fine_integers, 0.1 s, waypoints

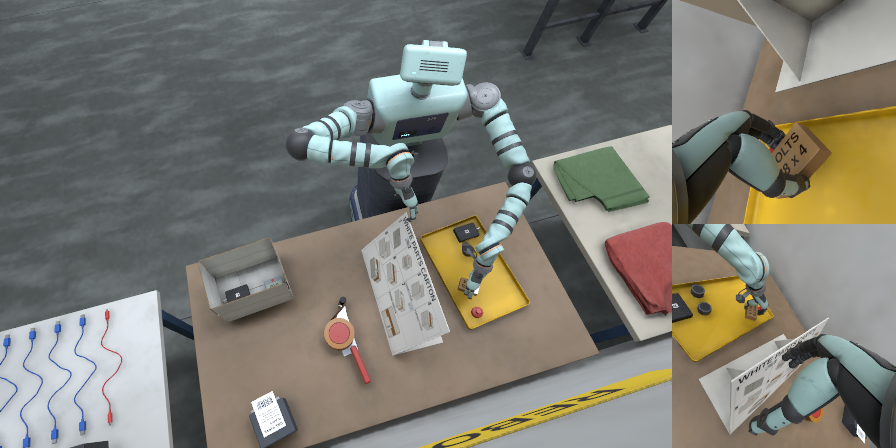R 419 -143 353, -15 -8 -99, 93 33 -17, 76, tips 12 -5 104, 18 84 105, 3 83 105. L 652 85 67, 0 15 -99, -83 55 9, 39, tips 13 -12 104, 17 -64 105, 3 -64 105. Base. Camera 974 -445 1480, -43 6 -90, 18 98 -2
41901,-14257,35283,-17623,-24950,2335,7587,1229,-500,10415,1800,8362,10528,294,8333,10487,65161,8524,6729,-14403,27081,2076,3931,1321,-1182,10432,1735,-6383,10535,341,-6363,10534,0,0,0

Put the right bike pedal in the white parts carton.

42023,-6979,34354,-18314,-24759,2280,7550,1259,-361,10423,1777,8226,10461,299,8303,10486,63206,10619,13437,-14499,27014,2123,2461,1396,-3056,10068,1778,-5125,10227,363,-5525,10332,1,82,1
